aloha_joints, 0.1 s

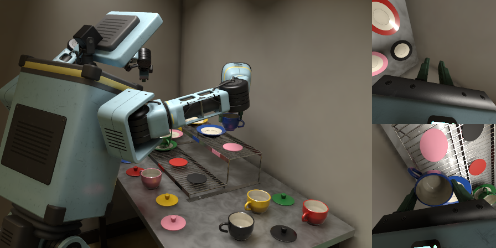R joints 129 41 -99 72 100 -95 -18, 595 -322 239, 0 -1 -100, -75 66 -1, 81. L joints 142 19 -121 69 71 -77 0, 722 263 329, 60 50 -62, 48 40 78, 23. Torso joints 434. Base. Camera -662 -858 666, 81 49 -32, 53 -85 3
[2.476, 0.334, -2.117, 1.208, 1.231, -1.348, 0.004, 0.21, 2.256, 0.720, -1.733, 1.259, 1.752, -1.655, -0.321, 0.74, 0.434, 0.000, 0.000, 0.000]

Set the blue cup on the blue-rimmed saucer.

[2.476, 0.335, -2.117, 1.210, 1.231, -1.348, 0.005, 0.21, 2.252, 0.654, -1.720, 1.243, 1.760, -1.660, -0.104, 0.65, 0.434, 0.000, 0.000, 0.000]
